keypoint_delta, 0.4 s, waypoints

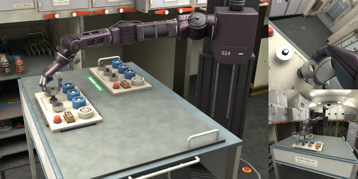R -328 552 1230, 0 100 0, -88 0 -47, 35, tips 13 14 104, 20 62 105, 5 62 105, -9 35 47, -18 35 43. Base. Camera 1438, 0 41 91, 100 0 0

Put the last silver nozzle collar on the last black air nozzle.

R498518501487501490513501504t501519496i499490498m500489497r500500500l500500500 B500500500
